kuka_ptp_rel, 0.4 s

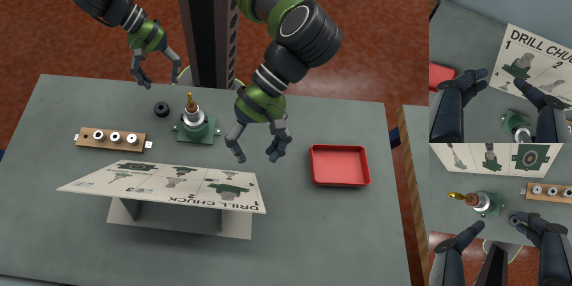R joints -43 10 96 41 -83 94, 414 194 211, 23 24 -94, 59 -81 -6, 54, tips 0 -36 146, 12 35 147, -12 34 146. L joints 46 5 111 45 -89 84, 495 513 273, 41 29 -86, 65 -76 6, 44, tips 0 32 145, 12 -30 147, -12 -30 147. Torso joints 839. Base. Camera 681 542 762, -31 -22 -93, -52 85 -3

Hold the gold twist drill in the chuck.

R: PTP_REL {A1 -6.37, A2 15.47, A3 -12.96, A4 -6.34, A5 -6.87, A6 14.72}
R: GRIP(53.7)
L: PTP_REL {A1 0.01, A2 -0.04, A3 0.09, A4 0.01, A5 -0.03, A6 0.02}
L: GRIP(44.9)
